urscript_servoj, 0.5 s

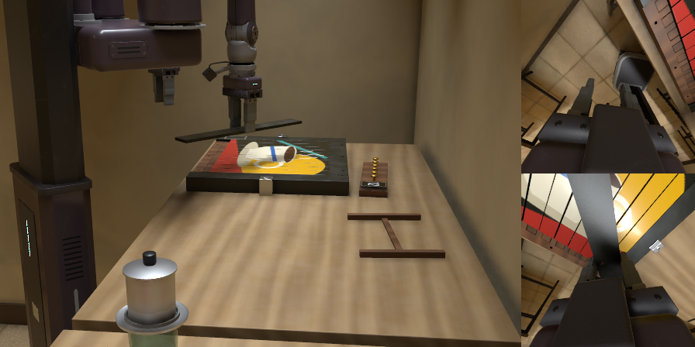R joints -32 39 34 105 -3 1 28, 319 -30 137, 0 0 -100, 12 -99 0, 44. L joints 32 26 46 110 8 -2 -40, 281 328 159, 0 1 -100, 0 -100 -1, 50. Torso joints 893. Base. Camera -529 -1384 456, 53 80 -26, 83 -55 0
servoj([-0.5516, 0.6856, 0.6016, 1.8340, -0.0511, 0.0219, 0.4802]) # right
rq_move(136) # right
servoj([0.5554, 0.4582, 0.7997, 1.9154, 0.1428, -0.0374, -0.6973]) # left
rq_move(121) # left
set_torso([0.893])
set_base([0.000, 0.000, 0.0000])

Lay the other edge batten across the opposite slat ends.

servoj([-0.8307, 0.8386, 0.4097, 1.6360, 0.0035, 0.2528, 0.0914]) # right
rq_move(163) # right
servoj([0.5536, 0.4502, 0.7873, 1.9316, 0.1483, -0.0326, -0.7009]) # left
set_torso([0.889])
set_base([0.000, 0.000, 0.0004])
